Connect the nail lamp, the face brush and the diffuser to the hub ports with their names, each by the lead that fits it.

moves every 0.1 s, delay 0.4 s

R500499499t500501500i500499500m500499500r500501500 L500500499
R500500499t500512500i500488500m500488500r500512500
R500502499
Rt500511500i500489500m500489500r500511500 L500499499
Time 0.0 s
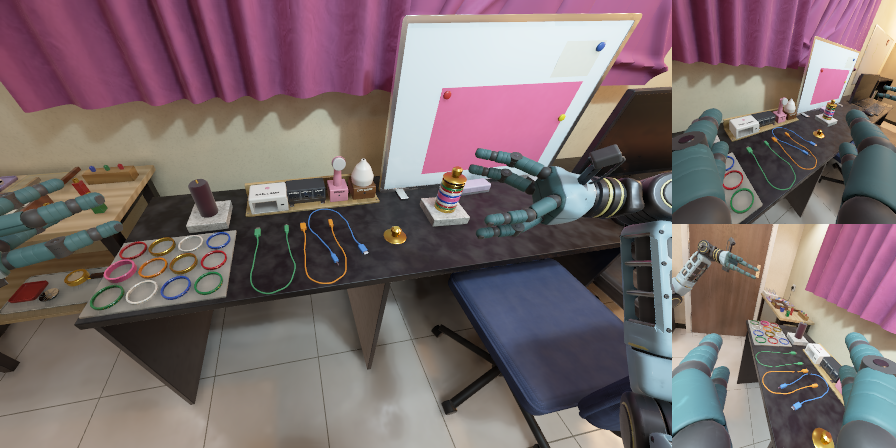C540 R560556336402507520517470594112t519434631i519566631m481566631r481434631e602597264 L420548316551507586585484450112t519566631i519434631m481434631r481566631e400607227

R500502499t500510499i500490499m500490499r500510499
Rt500511500i500490500m500490500r500510500
Rt500511500i500489500m500489500r500511500
Rt500512500i500489500m500489500r500511500
Rt500512500i500489500m500489500r500511500
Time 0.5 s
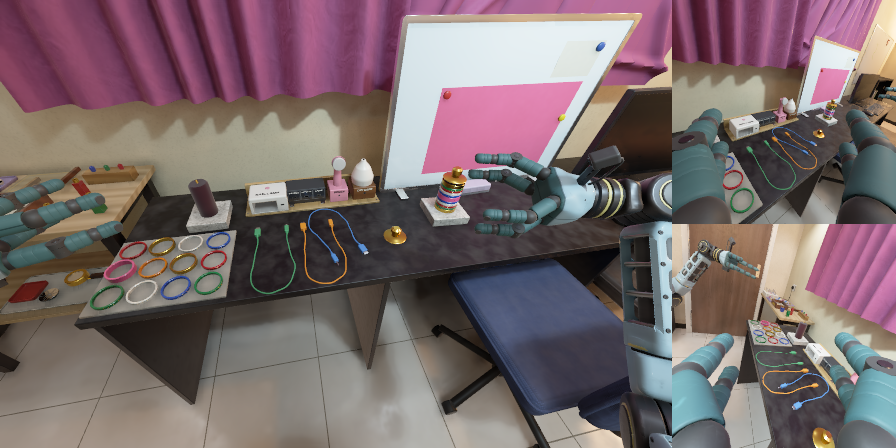C540 R560556336402507520517470594092t519446631i519555632m481555632r481445632e602597264 L420548316551507586585484450112t519566631i519434631m481434631r481566631e400607227

Rt500512500i500489500m500489500r500511500
Rt500512500i500489500m500489500r500511500
R500499498t500505500i500488500m500488500r500512500
Rt500505500i500494500m500494500r500506500
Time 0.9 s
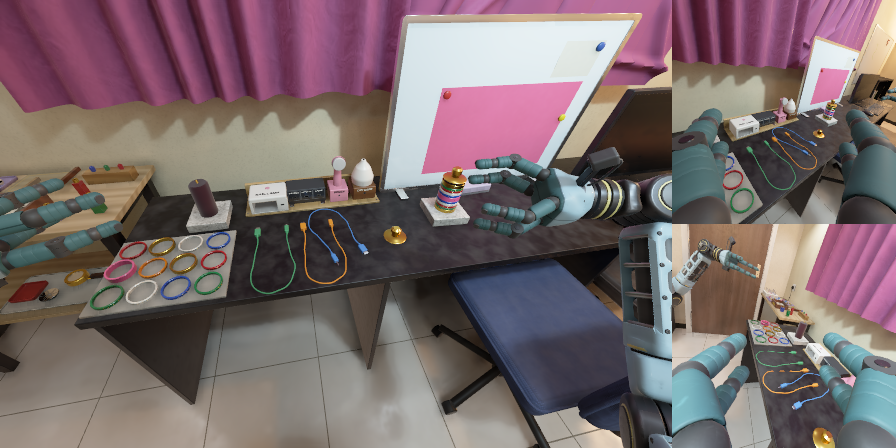C540 R560557336402507520517470594068t519459631i519543631m481543631r481457631e602597264 L420548316551507586585484450112t519566631i519434631m481434631r481566631e400607227

Rt500503500i500494500m500494500r500506500
R500499498t500505499i500494498m500494498r500506498
Rt500513496i500480494m500480494r500520494
Rt500506499i500491498m500491498r500509498
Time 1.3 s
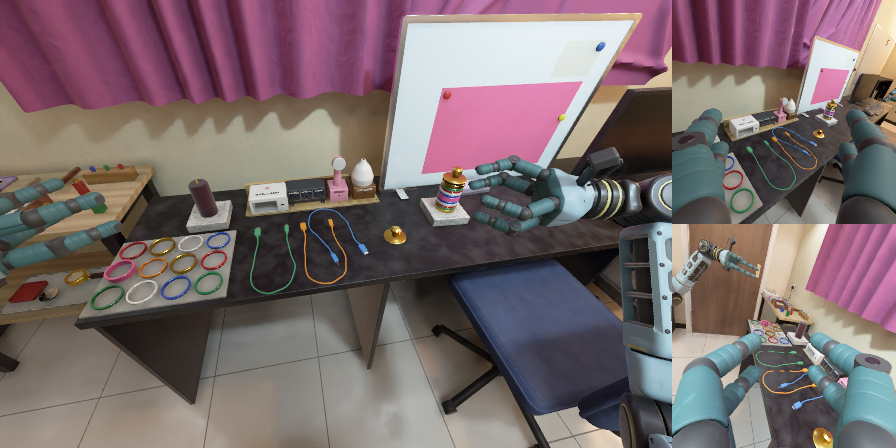C540 R560557336402507520517470594042t519472631i519531632m481531632r481469632e602597264 L420548316551507586585484450112t519566631i519434631m481434631r481566631e400607227

Rt500497501i500502501m500502501r500498501
Rt500493502 B501500500
B506502502
B516506504
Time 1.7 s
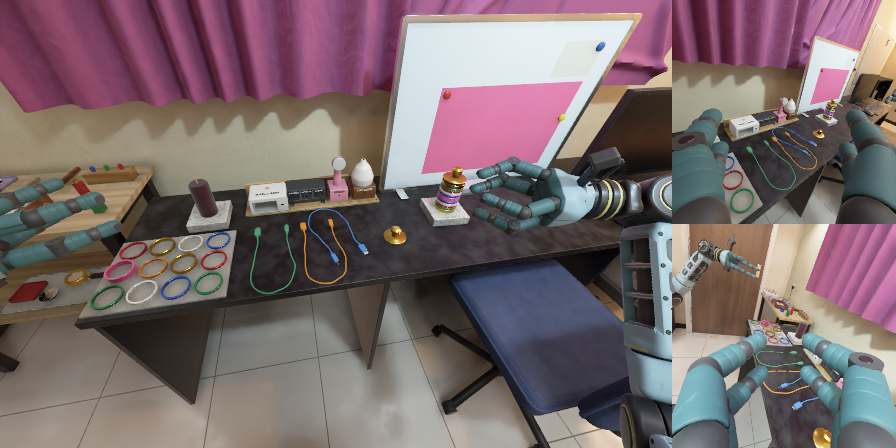C540 R560557336402507520517470594020t519481629i519518629m481518629r481482629e602597264 L420548316551507586585484450112t519566631i519434631m481434631r481566631e400607227

B527511507
L498502503 B537515509
Ri500501500m500501500r500499500 B546519511
R499500501 B553521513
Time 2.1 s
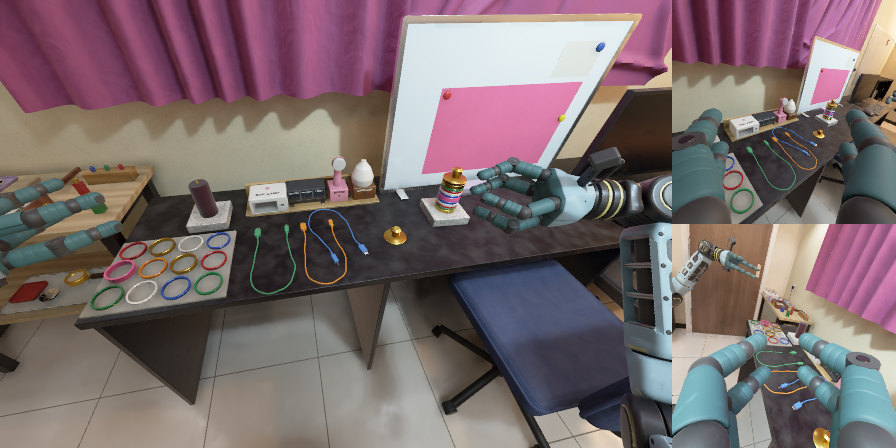C540 R560556336402507520517470594030t519476631i519523631m481523631r481477631e601598266 L420547316551507586585484450112t519566631i519434631m481434631r481566631e399607229

B559524515
B562525516
B564526516
B564525516
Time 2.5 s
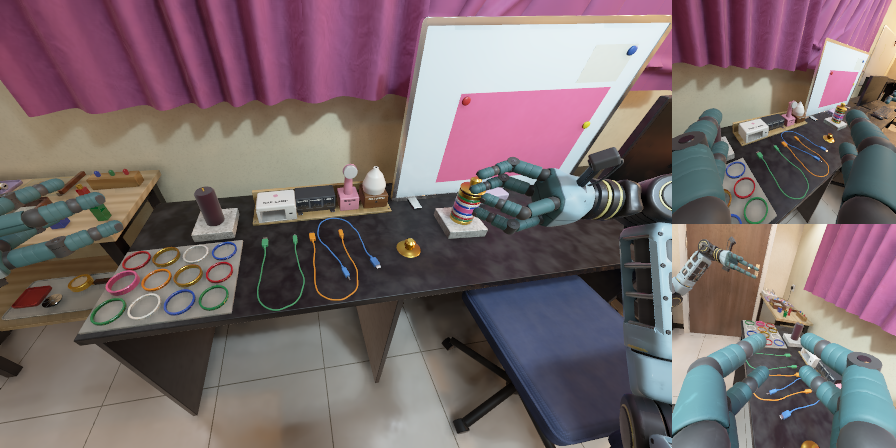C540 R560556336402507520517470594031t519476631i519523631m481523631r481477631e602598264 L420547316551507586585484450112t519566631i519434631m481434631r481566631e400607228

B562525515
B557523514
B550520512
B543517511
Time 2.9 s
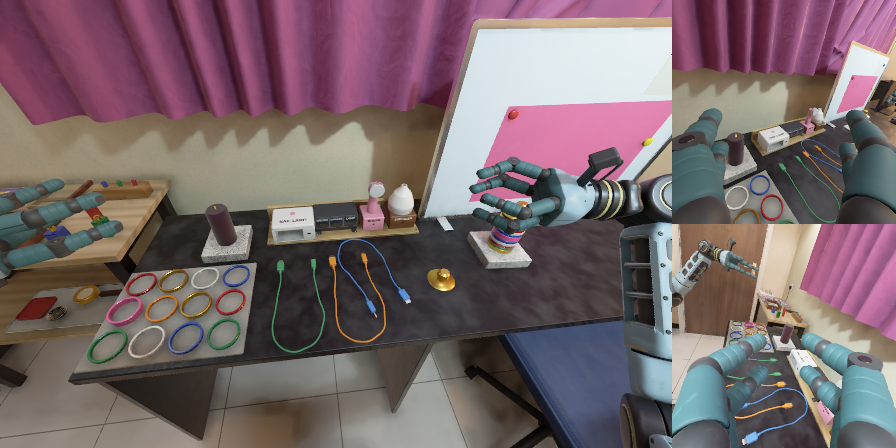C540 R560557336402507520517470594032t519476631i519524631m481524631r481476631e602597264 L420548316551507586585484450112t519566631i519434631m481434631r481566631e400607227

B534514509
B524510506
B513505503
hold
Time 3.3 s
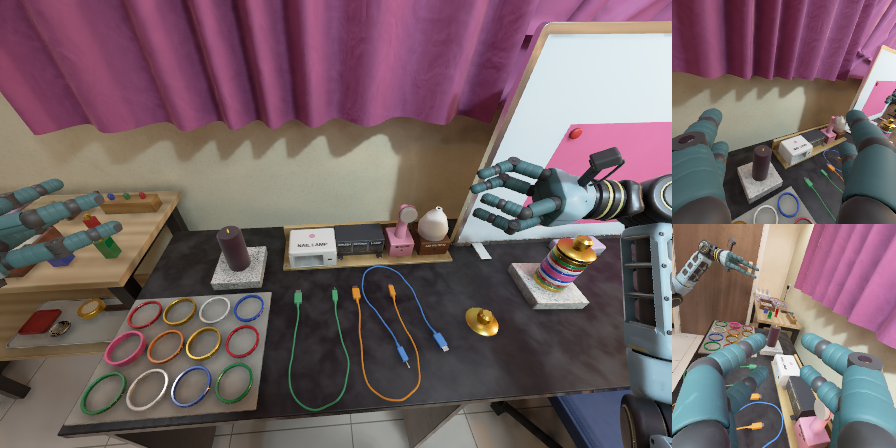C540 R560556335402508520517470594032t519476631i519524631m481524631r481476631e602597265 L420548316551507586585484450112t519566631i519434631m481434631r481566631e400607228

hold
hold
hold
hold
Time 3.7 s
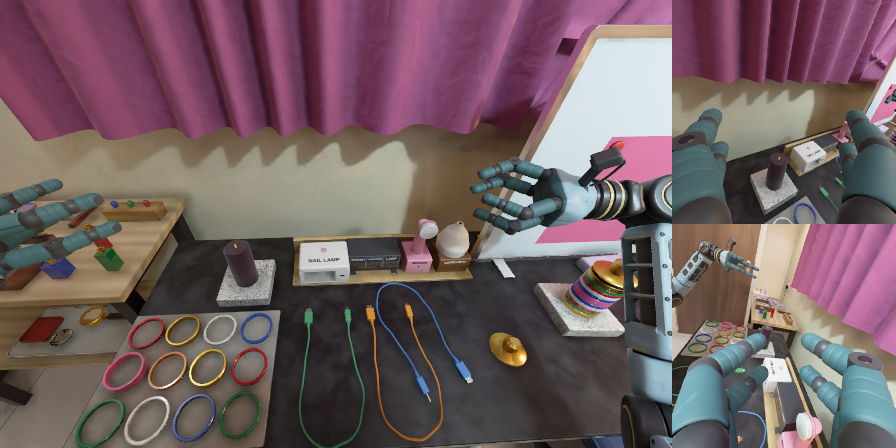C540 R560556335402508520517470594032t519476631i519524631m481524631r481476631e603597262 L420548315551507586585483450112t519566631i519434631m481434631r481566631e401607226

hold
hold
hold
R495514497504499492500t500503499i500495499m500495499r500505499
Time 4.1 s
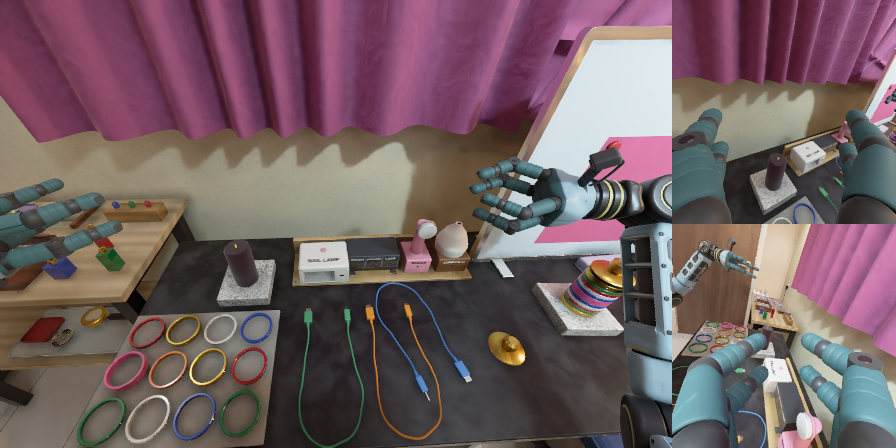C540 R560556336402507520517470594032t519476631i519524631m481524631r481476631e602597264 L420548316551507586585484450112t519566631i519434631m481434631r481566631e400607227

R490529495509499482500t500512496i500481494m500481494r500519494
R486538494514497471500t500505499i500492498m500492498r500508498
R485538494518495463500t500514496i500480492m500480492r500520492
R486534494519493458500t500495502i500508503m500508503r500492503
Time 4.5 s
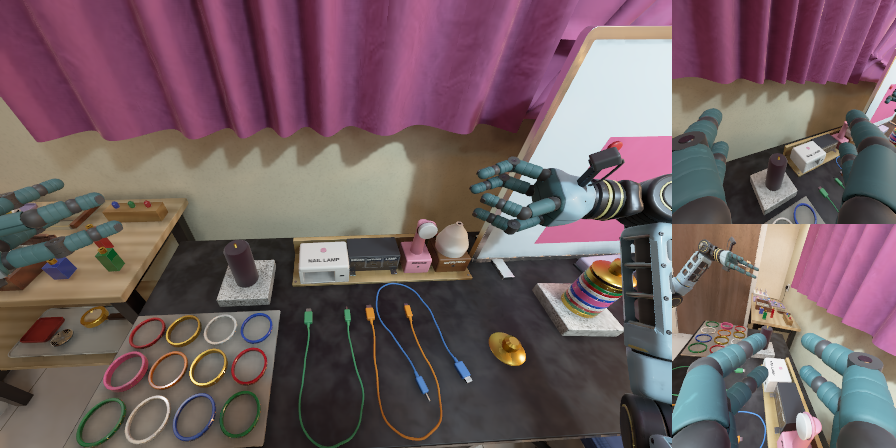C540 R560556336402507520517470594032t519476631i519524631m481524631r481476631e602597264 L420548316551507586585484450112t519566631i519434631m481434631r481566631e400607227

R487532494520490456500
R487531494520486457500t500491503
R487532495520483458500
R487533495519478460500
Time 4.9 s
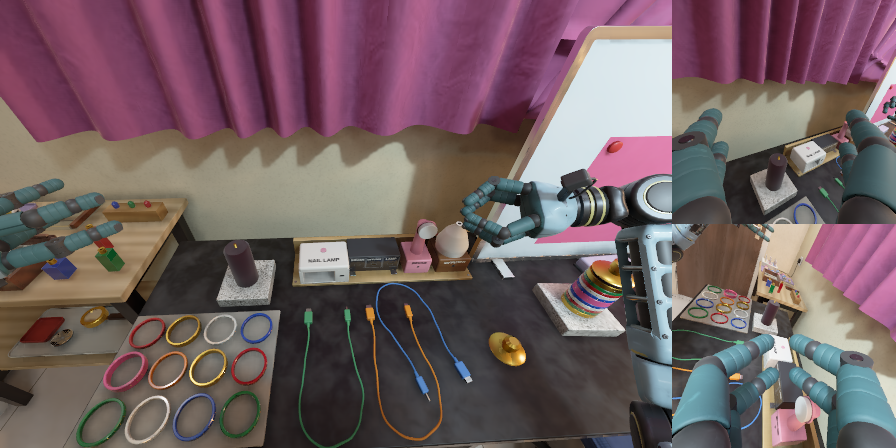C540 R556567334407530520505455589010t519485629i519511628m481511628r481488628e604597262 L420548316551507586585484450112t519566631i519434631m481434631r481566631e400607227

R486535495517474462500
R486537494514470465500e500482517
R485539494511466467500e498482518
R484541494507464468500e495479522
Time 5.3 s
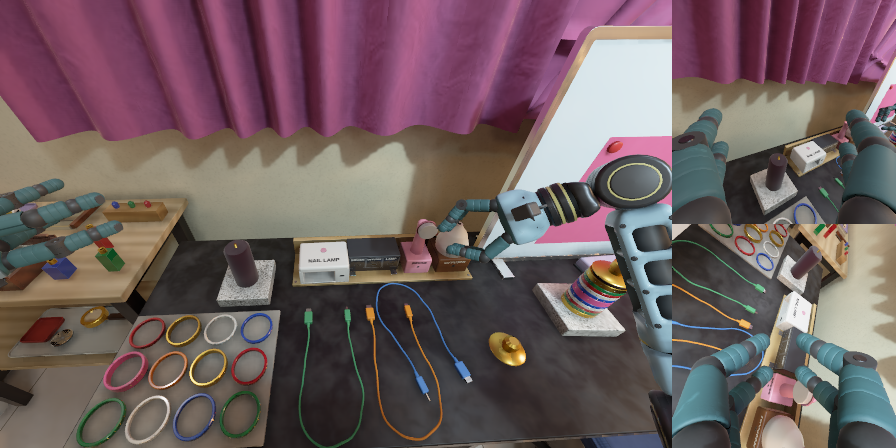C540 R552579333428567520467442575024t519479631i519520631m481520631r481480631e608590264 L420548316551507586585484450112t519566631i519434631m481434631r481566631e400607227

R484543494502462469500e490478526
R483546494498462470500e484478530
R484549494495464471500e480477532
R487549495495472476500e481483526
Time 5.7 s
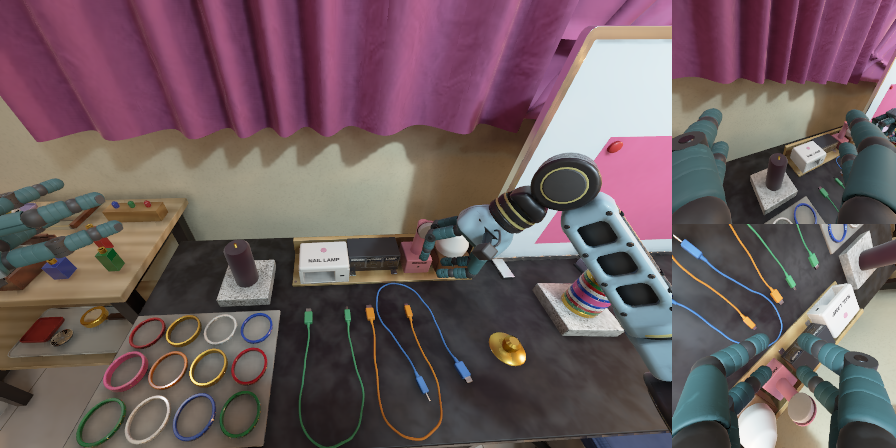C540 R548592331455588515425454547025t519479631i519521631m481521631r481479631e608585270 L420548316551507586585484451112t519566631i519434631m481434631r481566631e400607227

R492544496496482483500
R496530497498491491500
hold
R500505498
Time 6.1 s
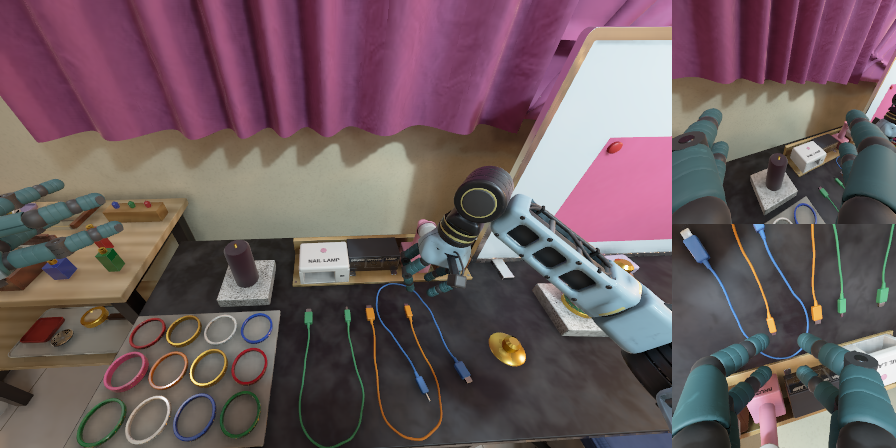C540 R543607329485599502402485509025t519479631i519521631m481521631r481479631e604578279 L420548316551507586585484451112t519566631i519434631m481434631r481566631e401607227

hold
hold
hold
R504511495
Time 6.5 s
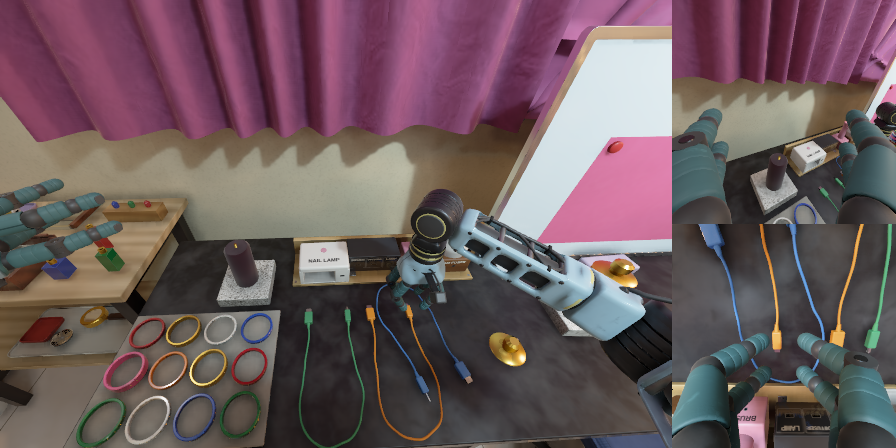C540 R542619329500600497400500493025t519479631i519521631m481521631r481479631e600576283 L420548316551507586585484450112t519566631i519434631m481434631r481566631e401607227

R508522491
R509530490500501500500
R508529491
R505525494
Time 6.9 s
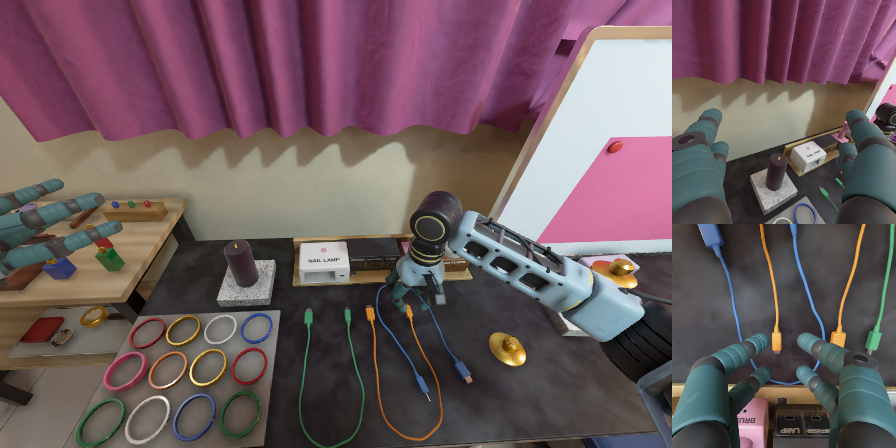C540 R542619328500600497400500493025t519479631i519521631m481521631r481479631e600577283 L420548316551507586585484450112t519566631i519434631m481434631r481566631e401607227

R503521496
R501516498
R501512499
R500507499
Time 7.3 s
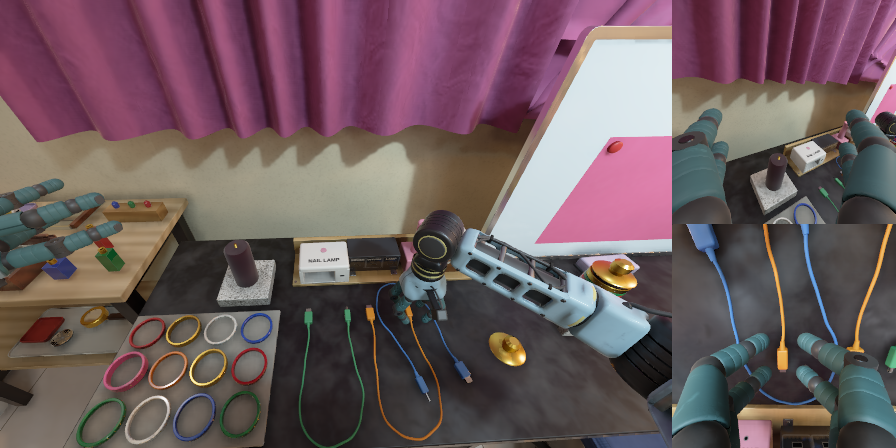C540 R544629326500600497400500494025t519479631i519521631m481521631r481479631e603580279 L420548316551507586585484450112t519566631i519434631m481434631r481566631e401607227

hold
hold
hold
R500503500
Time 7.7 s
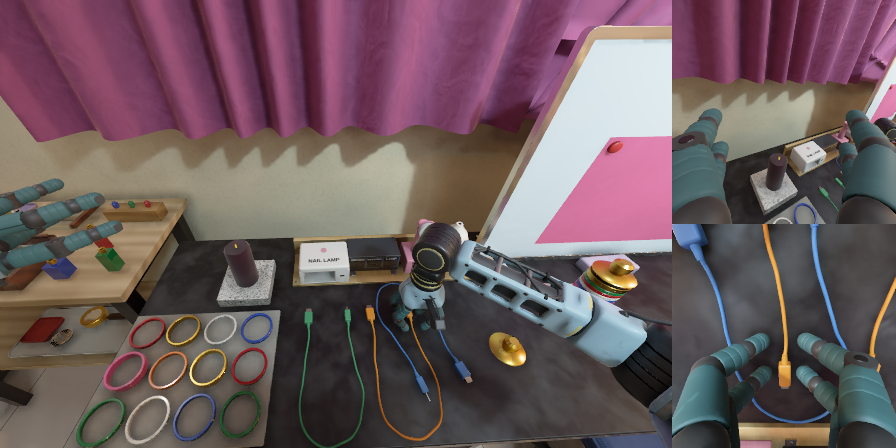C540 R545634325500600497400500494025t519479631i519521631m481521631r481479631e603581278 L420548316551507586585484450112t519566631i519434631m481434631r481566631e401607227

Rt500505500i500495500m500496500r500504500
hold
Rt500505500
Rt500505500i500495500m500496500r500504500
Rt500505500i500495500m500496500r500504500
Rt500505500i500495500m500496500r500504500
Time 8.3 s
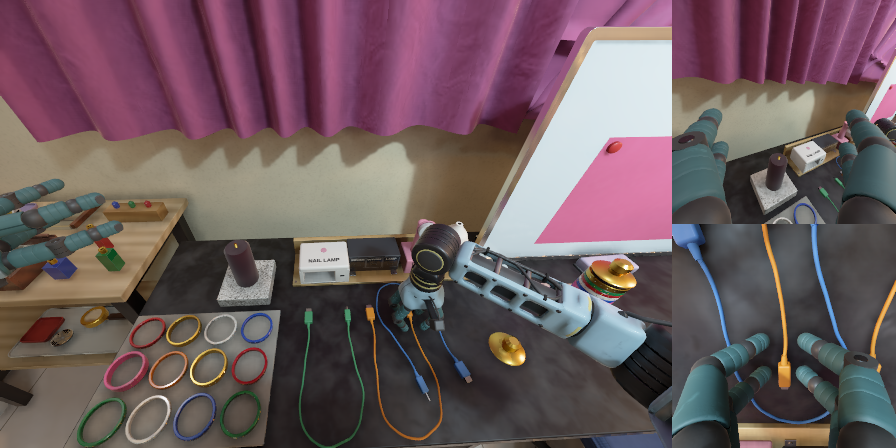C540 R544634326500600497400500494024t519480631i519520631m481520631r481479631e603582278 L420548316551507586585484450112t519566631i519434631m481434631r481566631e401607227

Rt500505500i500495500m500496500r500499500
Rt500505500i500495500m500496500r500499500
Rt500505500i500495500m500496500
Rt500505500i500495500m500501500
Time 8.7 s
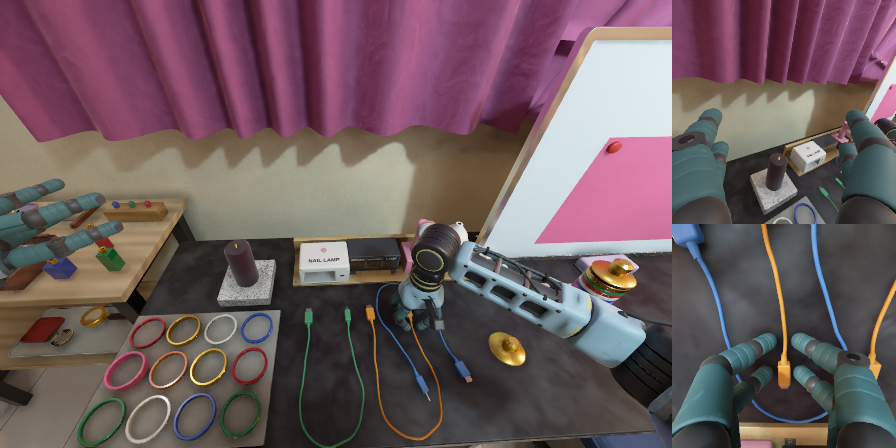C540 R544634326500600498400500494010t519487631i519513631m481517631r481481631e603582278 L420548316551507586585484450112t519566631i519434631m481434631r481566631e401607227

Rt500501500i500499500m500499500r500501500
Rt500509495i500486493m500485494r500516495
Rt500521487i500468478m500466481r500534483
Rt500531476i500457459m500456464r500546466
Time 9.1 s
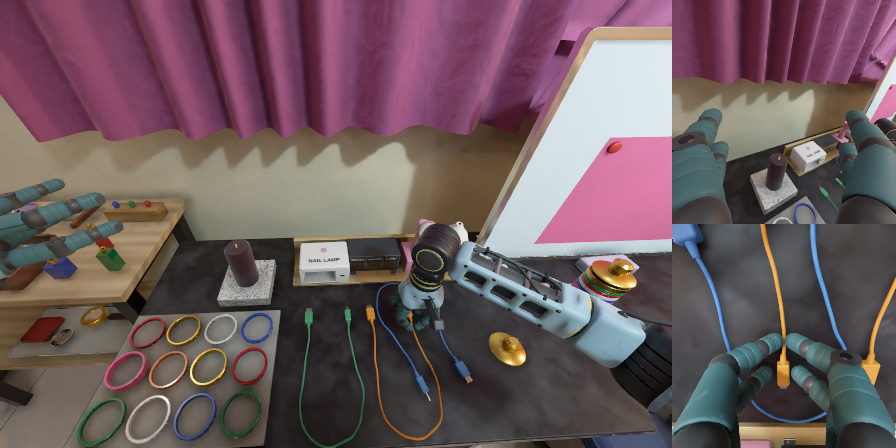C540 R544634326500600498400500494000t519492631i519508631m481515631r481480631e603582278 L420548316551507586585484450112t519566631i519434631m481434631r481566631e401607227

Rt500531476i500456458m500458463r500543465
Ri500457458
hold
hold
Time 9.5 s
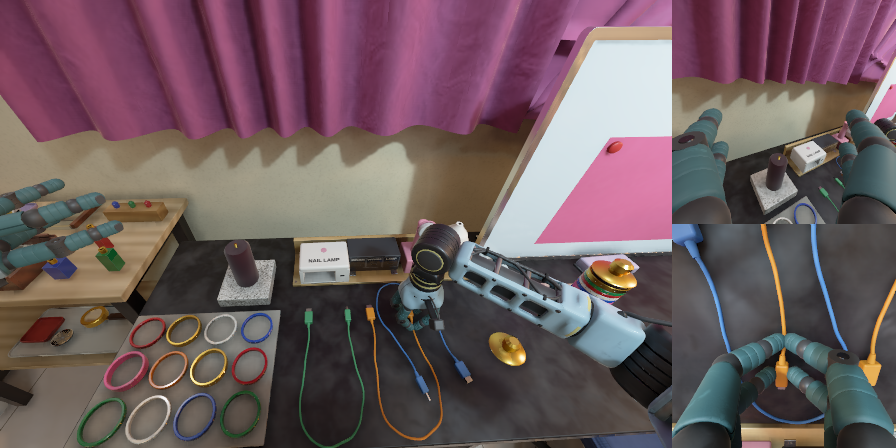C540 R544634326500600497400500494000t519495630i519506630m481509629r481486629e603582278 L420548316551507586585484450112t519566631i519434631m481434631r481566631e401607227

hold
R500497498
R500491498
R501483499
R501478500
R501482499
R500490499
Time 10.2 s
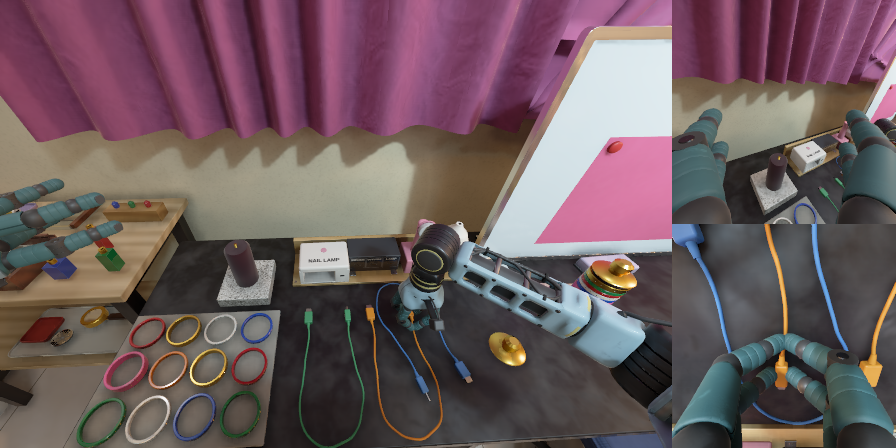C540 R544634325500600497400500494000t519496629i519505630m481508629r481486629e603582278 L420548316551507586585484450112t519566631i519434631m481434631r481566631e401607227

hold
hold
hold
R498481496501500501500
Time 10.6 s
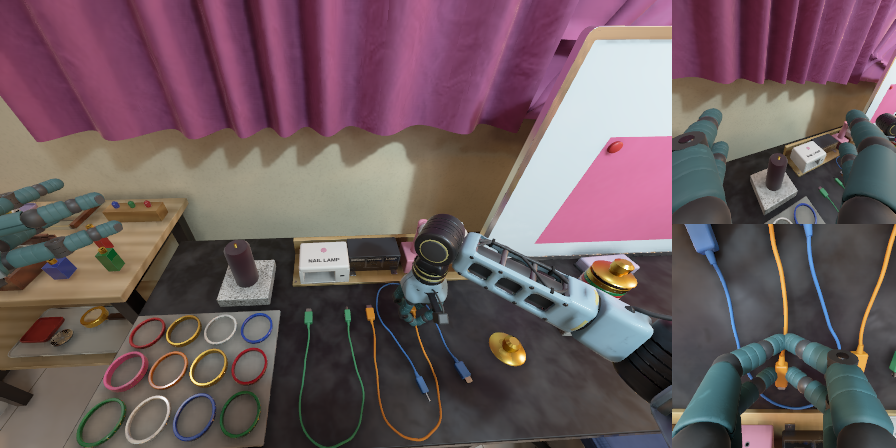C540 R544628325500600497400500494000t519496629i519505630m481508629r481486629e603580279 L420548316551507586585484450112t519566631i519434631m481434631r481566631e401607227

R494463493503500501500
R489445490507500502500
R483440488511500502500e503480507
R471444490513500503500e496475514
R459456493513499504500e486478520
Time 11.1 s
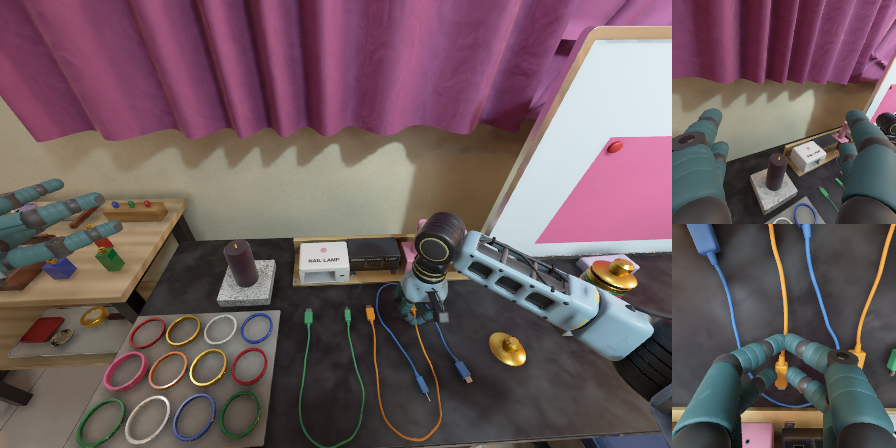C540 R544627325500600497400500494000t519496629i519505630m481508629r481486629e603579279 L420548316551507586585484450112t519566631i519434631m481434631r481566631e401607227

R446477499508499504500e471490526
R440499505502499503500e457500529
R441521510496499500500
R446536514491499498500
